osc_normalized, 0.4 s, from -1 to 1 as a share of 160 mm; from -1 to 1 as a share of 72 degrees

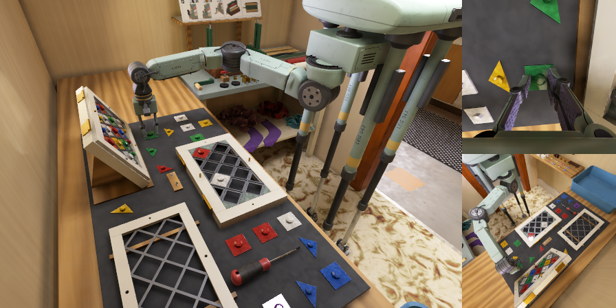R 750 -360 31, 0 0 -100, 99 -13 0, 32. Base. Camera 887 592 622, -38 -69 -61, -89 46 3

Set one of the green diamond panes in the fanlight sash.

[0.000, 0.000, 0.000, 0.000, 0.000, 0.000, 1.00, 0.000, 0.000, 0.000]
